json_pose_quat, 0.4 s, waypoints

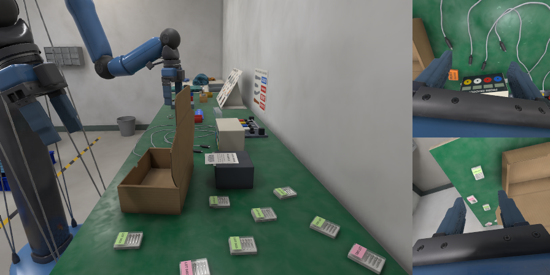R 502 -330 247, 33 8 -94, -20 98 1, 56. L 491 200 210, 0 0 -100, 0 100 0, 94. Base. Camera 880 -653 381, -27 90 -34, 96 28 -1
{"right": {"position": [0.502, -0.330, 0.247], "rotation": [0.173, -0.099, 0.980, 0.023], "gripper": 0.056}, "left": {"position": [0.491, 0.200, 0.210], "rotation": [0.000, 0.000, 1.000, 0.000], "gripper": 0.094}, "base": [0.000, 0.000, 0.000]}

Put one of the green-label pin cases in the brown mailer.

{"right": {"position": [0.645, -0.354, 0.266], "rotation": [0.261, -0.204, 0.941, 0.065]}, "left": {"position": [0.491, 0.200, 0.211]}}
